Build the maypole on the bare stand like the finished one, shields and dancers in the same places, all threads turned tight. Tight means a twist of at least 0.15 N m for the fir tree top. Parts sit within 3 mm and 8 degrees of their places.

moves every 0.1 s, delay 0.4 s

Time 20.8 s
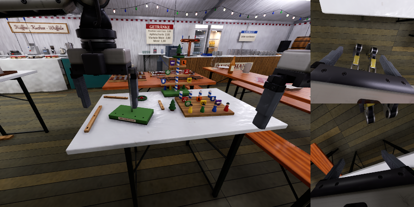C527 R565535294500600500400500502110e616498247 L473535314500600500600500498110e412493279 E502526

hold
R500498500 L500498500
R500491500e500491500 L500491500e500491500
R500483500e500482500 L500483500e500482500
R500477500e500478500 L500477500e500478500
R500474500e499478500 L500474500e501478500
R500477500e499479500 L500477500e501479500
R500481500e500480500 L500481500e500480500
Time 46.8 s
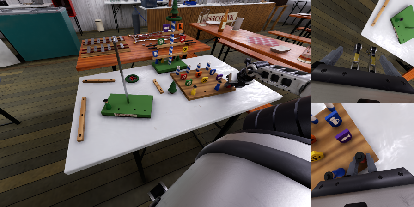C545 R613608395505582557600500492024e611545293 L424528279500600500579500561110e399486213 E462545

R482466490
R471468486
R464470483499499500500
R459473482499497500500e502501493
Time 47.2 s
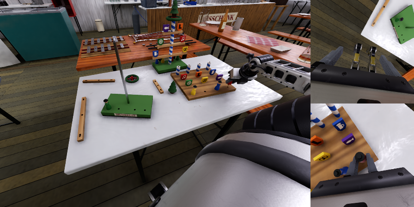C545 R611597394505582557600500492024e612545291 L424528279500600500579500561110e399486213 E462545

R454481482500496501500e501503495
R451489483500495501500
R449495483500494500500
R448499484500493500500e498497508
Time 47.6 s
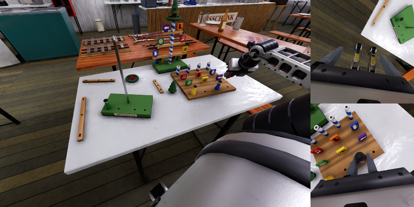C545 R596583386504582557600499494024e614544286 L424528279500600500579500561110e399486213 E462545

R448503484500493500500e496499512
R448506485500493501500e496497514
R448508485501492501500e495494516
R448509485501492500500e493491521
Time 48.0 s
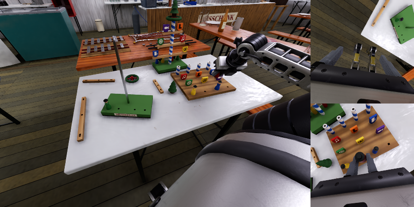C545 R574580379499582558600499502024e614543287 L424528279500600500579500561110e399486213 E462545

R448509485500492500500e490490526
R448509485500493501500
R449509485500493501500
R449509484500493500500
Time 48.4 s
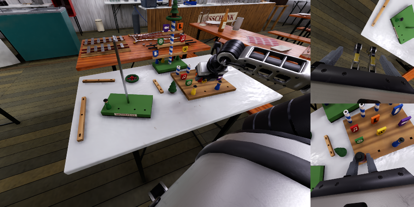C545 R550583372492581558599500514024e611541295 L424528279500600500579500561110e399486213 E462545

R449508484500494500500
R449508484500495500500
R449508484500495500500
R449507484499494500500e455485535
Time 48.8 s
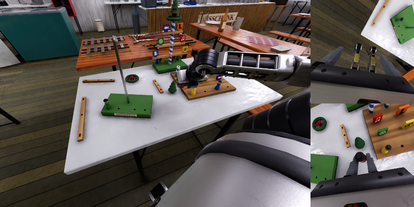C545 R527587365486581557597500524024e603534310 L424528279500600500579500561110e399486213 E462545

R449507484499495500500e451486532
R449507484500495500500e446487528
R449507483500495500500
R451506483499496501500
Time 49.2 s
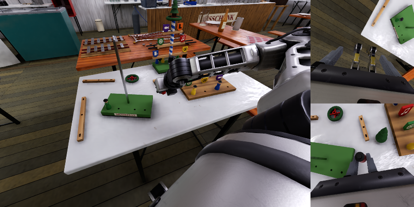C545 R505591358482581555595500532024e585527327 L424528279500600500579500561110e399486213 E462545

R457506485499496501500
R464505488499497500500e460499506
R473503491500498500500
R482501494500498500500
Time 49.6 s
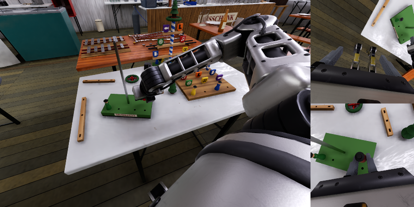C545 R482594350478582554592500538024e560525337 L424529279500600500579500561110e399486213 E462545

R490501496
R495501498
hold
hold
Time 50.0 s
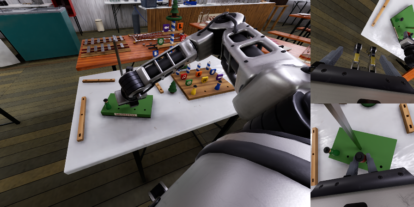C545 R470595346476582552591500542024e547524339 L424528279500600500579500561110e399486213 E462545

hold
hold
hold
R495501500
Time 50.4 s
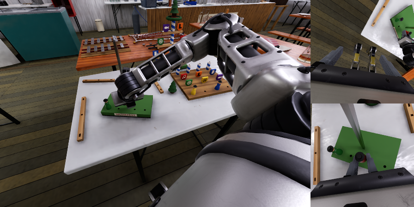C545 R469596346476582552591500542024e545524339 L424528279500600500579500561110e399486213 E462545

R489503500
R484505500
R481506500
R480507500
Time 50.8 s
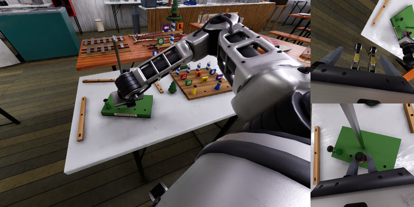C545 R468596346476582552591500542024e544525339 L424528279500600500579500561110e399486213 E462545

R481507500
R486505501501500501500
R492505501
R496506500
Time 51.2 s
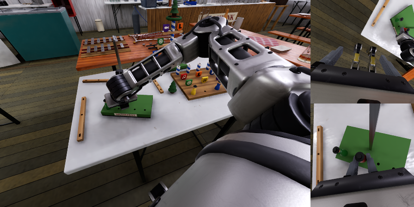C545 R460599346476582552591500542024e536527339 L424528279500600500579500561110e399486213 E462545

R499506500e495501499
R500506500
R500506500
R500506500
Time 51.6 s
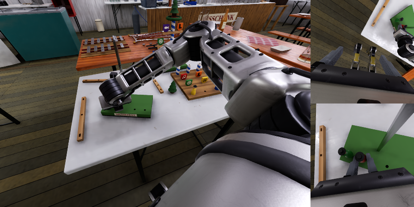C545 R455601346476581553591500542024e532529339 L424528279500600500579500561110e399486213 E462545

R500504500
hold
hold
R501501500500500500511
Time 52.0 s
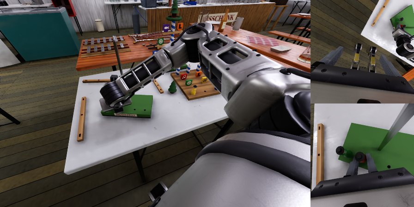C545 R455604346475581553591500542024e531530339 L424528279500600500579500561110e399486213 E462545

hold
hold
hold
hold
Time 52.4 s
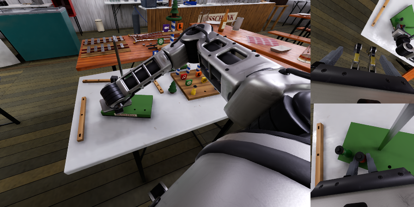C545 R456604346475581553591500542035e531530339 L424528279500600500579500561110e399486213 E462545

hold
R502495497
R504489492
R508479485
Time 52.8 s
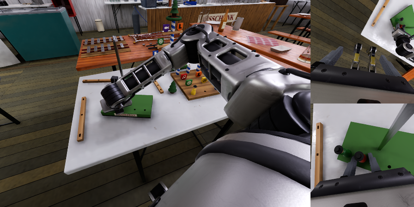C545 R456605346475581553591500542035e531530339 L424528279500600500579500561110e399486213 E462545

R512474481499499499513
R520477482498498499500e516484500
R527486484498496499500
R533494488497495498500
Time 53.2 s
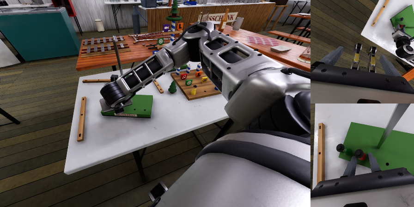C545 R458599342475581553591500542035e533527339 L424528279500600500579500561110e399486213 E462545

R538498494496496498500
R544498503496499498500
R548497512495501498500e558498489
R548495519495503497500
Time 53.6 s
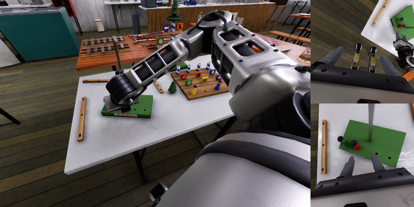C545 R469593335474584548588500547048e544523339 L424528279500600500579500561110e399486213 E462545

R547494523495505497500
R546494525495506498500
R546493528495507498500
R545492529495508498500
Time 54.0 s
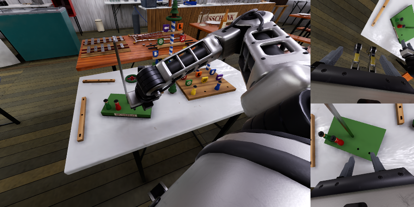C545 R489591340477587543589501546048e569523335 L424528279500600500579500561110e399486213 E462545

R544493529495508498500
R544494529495507497500
R544495529495507497500
R544496529494507498500
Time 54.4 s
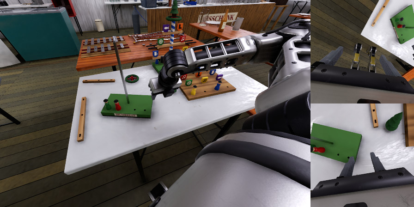C545 R510588351483591537593502537048e590528323 L424528279500600500579500561110e399486213 E462545

R545498528493507498500
R546502526492506497500
R545507523491505496500
R538511517491504497500
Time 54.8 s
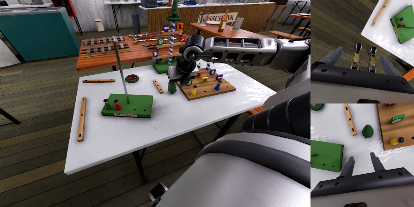C545 R529586364490595531596502526048e599532315 L424528279500600500579500561110e399486213 E462545

R530514511491503497500
R521514506492501498500
R513512502494500498500
R506507500497500499500
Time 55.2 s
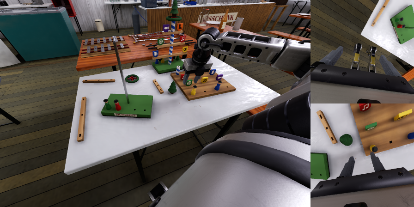C545 R548588374496598518598501518048e601533312 L424528279500600500579500561110e399486213 E462545

R503503500
hold
R500501500500500499500
hold
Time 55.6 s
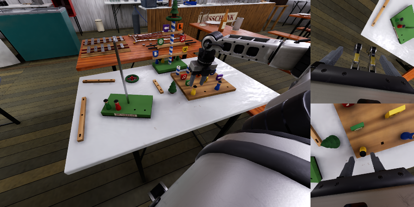C545 R555593376498600509598500518048e600532314 L424528279500600500579500561110e399486213 E462545

hold
hold
R500506501
R500514501
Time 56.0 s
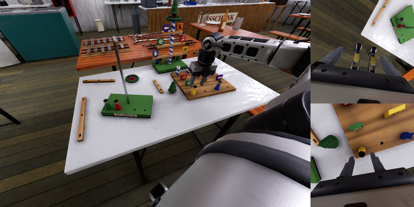C545 R555594376499600509598500518048e600532314 L424528279500600500579500561110e399486213 E462545

R500524502500500501500
R499529502
R499525502
R500518501
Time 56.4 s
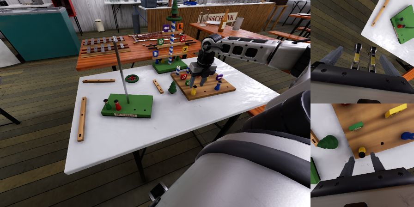C545 R555597376499600509598500518048e599532315 L424528279500600500579500561110e399486213 E462545

R500510501
R500505501
hold
hold
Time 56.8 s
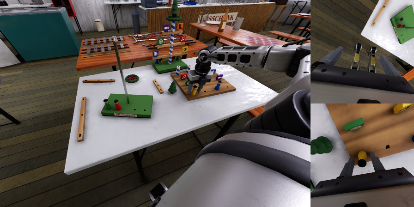C545 R555607377498600508598500518048e597532317 L424528279500600500579500561110e399486213 E462545

R500500500500500500460
R500500500500500500460
R500500500500500500460
R500500500500500500490
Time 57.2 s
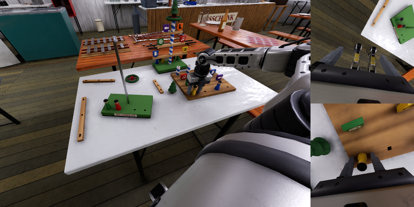C545 R555609377498600509598500518048e597532317 L424528279500600500579500561110e399486213 E462545

R500500500500500500490
R500500500500500500490
hold
hold
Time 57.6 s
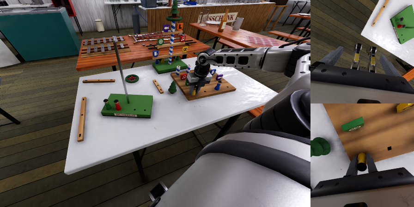C545 R555609377498600509598500518024e597532317 L424528279500600500579500561110e399486213 E462545

hold
hold
R500493500
R500485499
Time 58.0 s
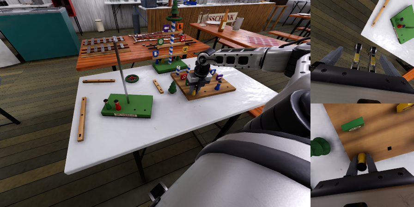C545 R555609377498600509598500518024e597532317 L424528279500600500579500561110e399486213 E462545

R497478498
R492477497
R481483492
R471492486
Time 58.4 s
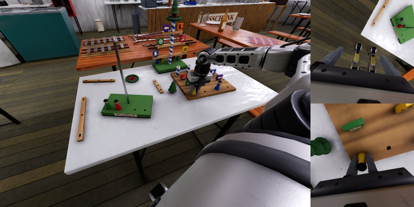C545 R555605377498600509598500518024e598532316 L424528279500600500579500561110e399486213 E462545

R461497482
R454499479
R451500477
R451499477e476492520 Le500500500
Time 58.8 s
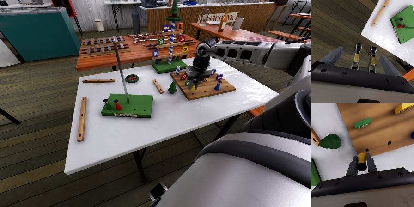C545 R547598373498600509598500518024e597532317 L424528279500600500579500561110e399486213 E462545

R451499477e471490521
R451499478
R451500477
R451500477
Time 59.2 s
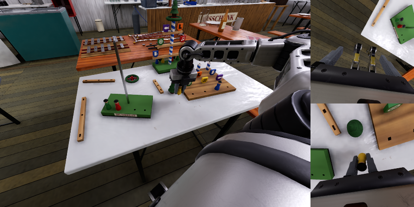C545 R526598363499600509598500518024e589529324 L424528279500600500579500561110e399486213 E462545

R451499478500500500500
R453499478
R458499480e460494511
R464500484
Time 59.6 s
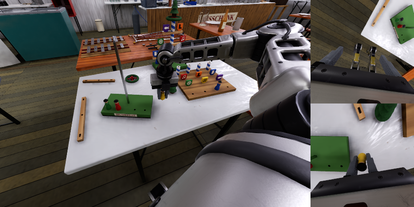C545 R504598353498600509598500518024e574527333 L424528279500600500579500561110e399486213 E462545

R474500488
R483500492
R491500496
R495500498
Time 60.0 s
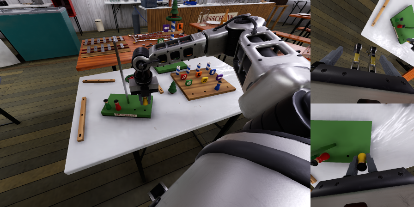C545 R485598345499600509598500518024e556525338 L424528279500600500579500561110e399486213 E462545

hold
hold
hold
hold
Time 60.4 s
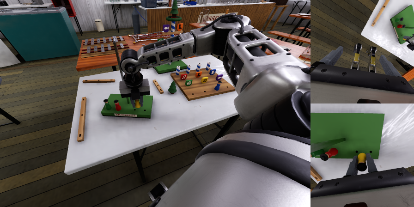C545 R480598342499600508598500517024e551525339 L424529279500600500579500561110e399486213 E462545

hold
R496504502
R492508504
R490510504499500500500
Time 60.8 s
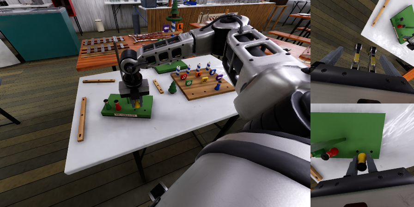C545 R480598342499600508598500518024e551525339 L424529279500600500579500561110e399486213 E462545

R490511503
R494510502
R498507501
R500507500
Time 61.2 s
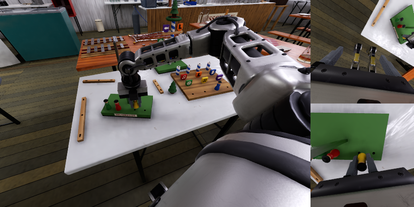C545 R477600343499600508598500518024e547526339 L424529279500600500579500561110e399486213 E462545

R500507500
R500506500
R500504500
hold
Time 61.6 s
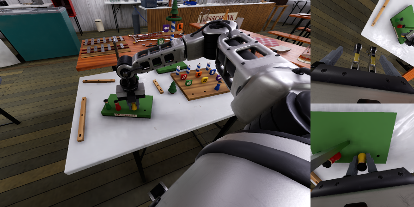C545 R476604344499600508598500518024e545528340 L424529279500600500579500561110e399486213 E462545

hold
R500500500500500500511
hold
hold
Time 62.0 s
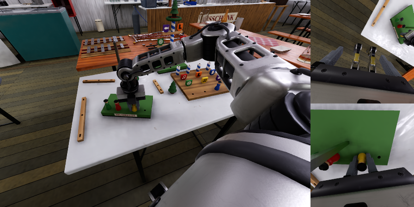C545 R475606344498600508598500518024e545529340 L424529279500600500579500561110e399486213 E462545

hold
hold
hold
R500493500
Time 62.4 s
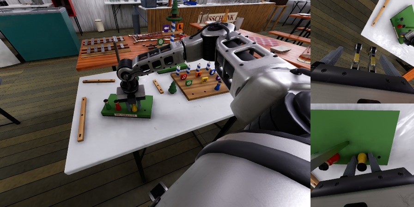C545 R476606344498600508598500518035e545529340 L424529279500600500579500561110e399486213 E462545

R501484499
R502470498
R504459498500501500513e508481498
R509456501501502500500e513477496
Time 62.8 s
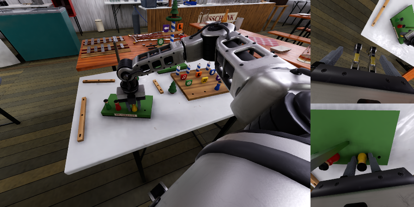C545 R476605344499600508598500517035e545529340 L424529279500600500579500561110e399486213 E462545

R515460504501504500500e518483496
R520468506501504500500e520490496
R524475508501503500500e523493495
R534483512501503500500e533498492
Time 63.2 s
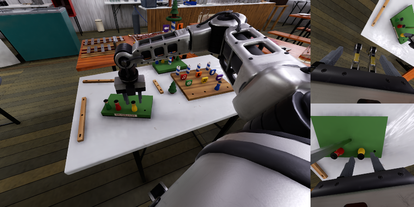C545 R478588344498600509599500516048e550521339 L424528279500600500579500561110e399486213 E462545

R544489515501503500500e541503489
R549494517e544507486
R550498518500502499500
R551501518
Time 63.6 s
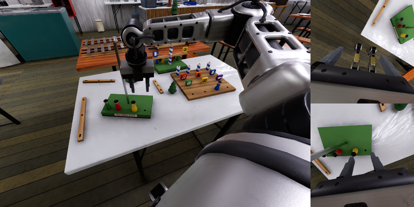C545 R489577347498599510599501511048e562518336 L424529279500600500579500561110e399486213 E462545

R551501517501501500500
R550502517
R550504518501501499500
R551506518
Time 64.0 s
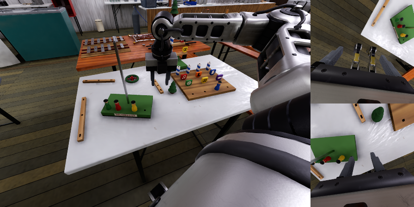C545 R512575355499599511600500508048e581522329 L424528279500600500579500561110e399486213 E462545

R551506517
R550505517501501500500
R550506518
R550507518
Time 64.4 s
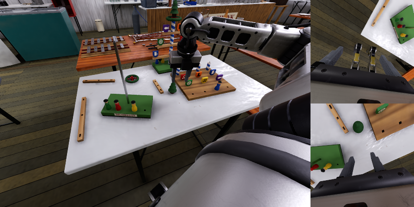C545 R534577363499599512600500507048e596529318 L424528279500600500579500561110e399486213 E462545

R549508518e509510485
R549509518500499500500
R549510519500498500500
R548512519500498499500
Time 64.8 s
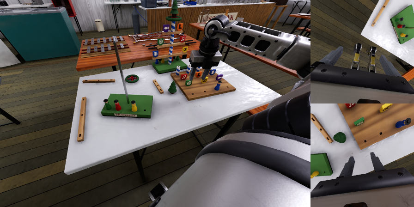C545 R557580371499599513600500506048e604533309 L424528279500600500579500561110e399486213 E462545

R545513519499497499500
R539515518499496499500
R531516516499495499500
R520514512498495499500
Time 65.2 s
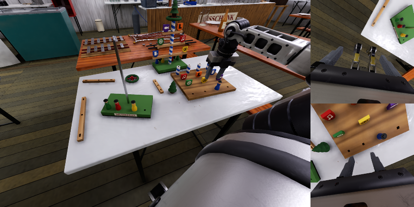C545 R578584379499599512600501508048e606535306 L424528279500600500579500561110e399486213 E462545

R510511508498496500500
R504508505499497500500
R502505502
hold
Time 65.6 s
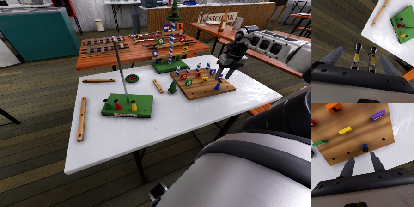C545 R592591386499600509599500515048e603534309 L424528279500600500579500561110e399486213 E462545

hold
hold
hold
hold
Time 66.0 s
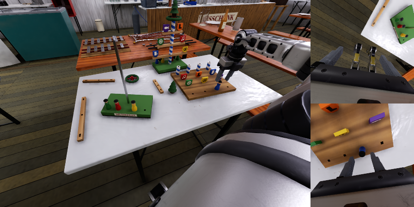C545 R594593387498600508598500517048e602533311 L424528279500600500579500561110e399486213 E462545

R500507501
R500515501
R500524502
R500529502
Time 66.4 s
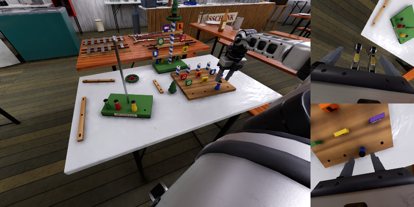C545 R594593387498600508599500517048e602533311 L424528279500600500579500561110e399486213 E462545

R500526502
R499518501
R500510501
R500505500
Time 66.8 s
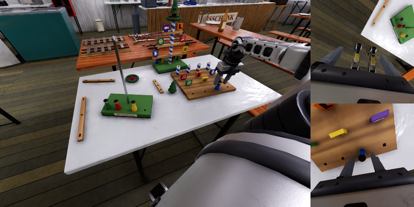C545 R594603388499600508599500517048e600533313 L424528279500600500579500561110e399486213 E462545

R499502500
hold
R500500500
R500500500501500500460
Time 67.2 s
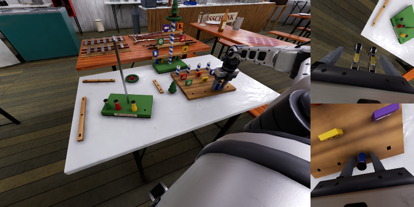C545 R594608388498600508599500517048e599533315 L424528279500600500579500561110e399486213 E462545

R500500500501500500460
R500500500500500500460
R500500500500500500490
R500500500500499500490
